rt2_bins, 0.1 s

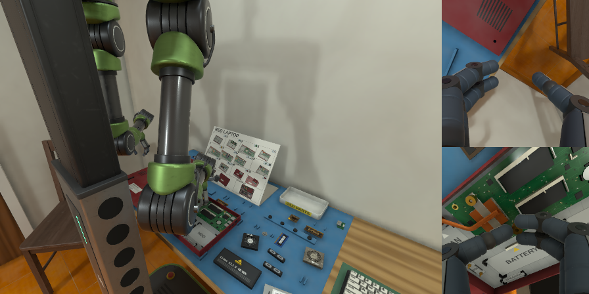R 236 -73 56, -2 -1 -100, -48 -88 2, 2, tips 0 -11 129, 12 8 130, -12 8 131. L 265 488 108, 0 0 -100, -50 87 0, 42, tips 0 30 146, 12 -29 146, -12 -29 147. Base. Camera -245 -623 652, 68 61 -41, 67 -74 0

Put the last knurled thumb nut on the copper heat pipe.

0 125 134 124 128 127 134 255 128 128 128 128 128 128 128 128 128 128 128 128 128 128 128 170 128 128 128 128 128 128 128 128 128 128 128 128
